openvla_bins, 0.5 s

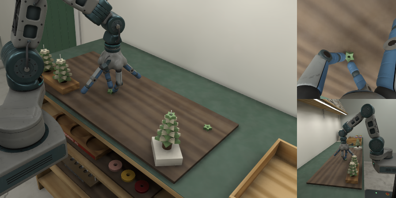R -144 -51 1161, -6 84 55, -57 -48 67, 14, tips 0 -16 158, 124 0 138, 0 17 157, -124 0 138. Base. Camera 639, 6 -84 -54

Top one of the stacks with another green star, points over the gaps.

128 129 129 128 128 128 0 128 133 128 128 128 128 128 125 128 128 128 128 128 128 128
